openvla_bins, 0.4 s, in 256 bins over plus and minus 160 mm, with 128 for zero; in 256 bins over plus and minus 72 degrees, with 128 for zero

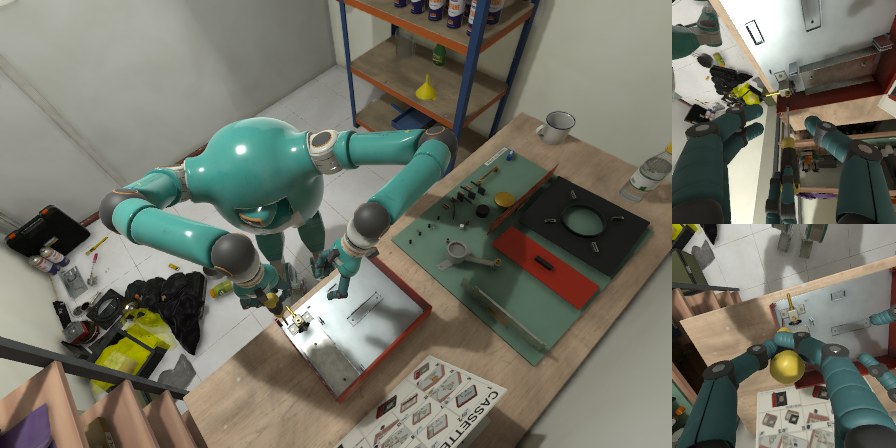R -150 169 789, 10 50 86, 88 -45 16, 8, tips 0 -15 144, 12 -2 141, -12 23 147. L -21 142 835, -39 64 67, 31 77 -55, 46, tips 0 32 145, 12 -31 147, -12 -31 146. Base. Camera 972, -13 -54 -83

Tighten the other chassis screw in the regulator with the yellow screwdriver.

127 120 115 126 131 120 0 128 128 128 128 128 128 128 128 128 108 132 82 126 121 145 92 128 128 128 128 128 128 128 128 128 128 128 128
